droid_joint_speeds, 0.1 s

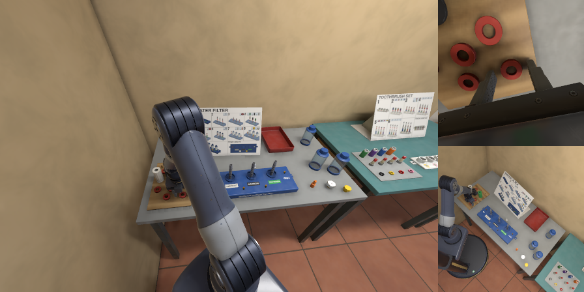R joints 4 45 100 0 35 28, 461 -27 18, -1 0 -100, -54 -84 0, 54. Torso joints 527. Base. Camera 6 101 731, 58 -47 -67, -63 -78 0

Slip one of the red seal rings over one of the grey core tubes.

[0.00, 0.00, 0.00, 0.00, 0.00, 0.00, 0.51, 0.000, 0.000, 0.000, 0.00]
